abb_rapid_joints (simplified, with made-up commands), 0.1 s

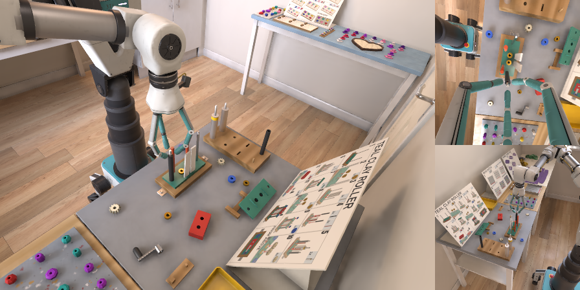R joints 122 47 -112 132 102 -77 99, 470 -142 154, 3 0 -100, 94 -34 2, 24, tips 0 -18 199, 16 9 200, -16 9 200. Torso joints 307. Base. Camera 835 -450 637, -41 60 -69, 76 64 10
MoveAbsJ [122.0,46.9,-112.4,131.5,101.7,-76.5,99.4], v10, fine, tool0;
g_MoveTo 23.9;
Set_thumb [0.0,-18.4,199.4];
Set_index [15.6,9.2,199.6];
Set_middle [-15.9,9.3,199.7];
Set_torso [307.4];
Set_base [0.0,0.0,0.0];

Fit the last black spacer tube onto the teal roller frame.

MoveAbsJ [125.0,44.8,-110.3,129.1,106.8,-78.3,98.5], v200, fine, tool0;
g_MoveTo 23.6;
Set_thumb [0.0,-18.0,200.0];
Set_index [15.6,9.4,199.6];
Set_middle [-16.1,9.3,199.7];
Set_base [0.1,0.0,0.0];
